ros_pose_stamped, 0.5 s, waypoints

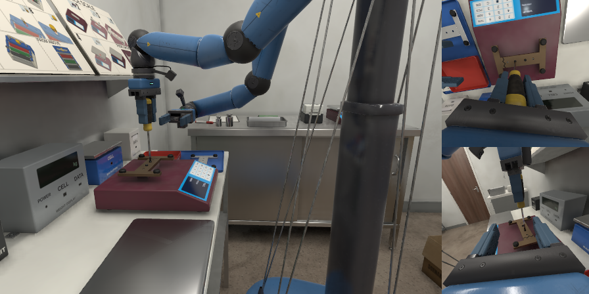R 472 -252 211, 40 91 -6, 91 -40 0, 70. L 546 -133 239, 0 0 -100, 54 84 0, 31. Base. Camera 463 740 363, -16 -96 -25, -99 17 -1
right_pose: {position: {x: 0.4724, y: -0.2519, z: 0.2108}, orientation: {x: -0.610, y: -0.398, z: -0.574, w: 0.374}}
right_gripper: {position: 0.0701}
left_pose: {position: {x: 0.5460, y: -0.1333, z: 0.2390}, orientation: {x: 0.280, y: 0.960, z: 0.000, w: 0.000}}
left_gripper: {position: 0.0309}
base: {forward: 0.0000, left: 0.0000, turn_left: 0.000}

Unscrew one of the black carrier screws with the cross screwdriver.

right_pose: {position: {x: 0.4727, y: -0.2518, z: 0.2106}, orientation: {x: -0.610, y: -0.398, z: -0.574, w: 0.374}}
left_pose: {position: {x: 0.5459, y: -0.1368, z: 0.2367}, orientation: {x: -0.311, y: 0.950, z: 0.000, w: -0.001}}
left_gripper: {position: 0.0000}
